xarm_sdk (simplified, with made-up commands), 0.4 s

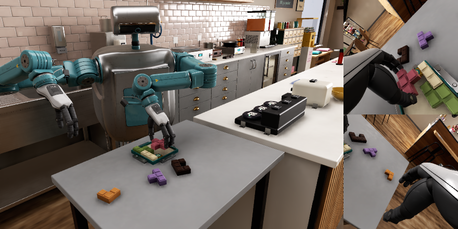R 421 -385 172, 0 0 -100, 97 26 0, 78, tips 15 0 124, 21 93 125, 4 93 126. L 447 -82 57, 0 0 -100, -97 -26 0, 66, tips 15 -6 124, 21 -87 125, 4 -87 126. Camera 1190 -451 470, -81 46 -35, 50 86 -2
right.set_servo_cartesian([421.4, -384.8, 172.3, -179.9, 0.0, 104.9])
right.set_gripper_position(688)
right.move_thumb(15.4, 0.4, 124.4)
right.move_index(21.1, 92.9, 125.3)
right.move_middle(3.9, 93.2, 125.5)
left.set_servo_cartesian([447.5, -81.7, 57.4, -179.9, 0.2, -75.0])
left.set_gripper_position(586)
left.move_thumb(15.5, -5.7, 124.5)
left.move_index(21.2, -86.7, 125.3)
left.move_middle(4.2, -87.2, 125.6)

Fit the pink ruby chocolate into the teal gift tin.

right.set_servo_cartesian([421.5, -384.2, 172.9, -179.9, 0.0, 104.9])
right.set_gripper_position(686)
right.move_thumb(15.4, -0.1, 124.5)
right.move_index(21.1, 92.6, 125.3)
right.move_middle(3.9, 93.4, 125.5)
left.set_servo_cartesian([445.6, -85.9, 53.0, -180.1, -0.1, -74.7])
left.set_gripper_position(455)
left.move_thumb(15.7, -16.2, 124.4)
left.move_index(21.1, -79.7, 125.2)
left.move_middle(4.2, -83.0, 125.3)
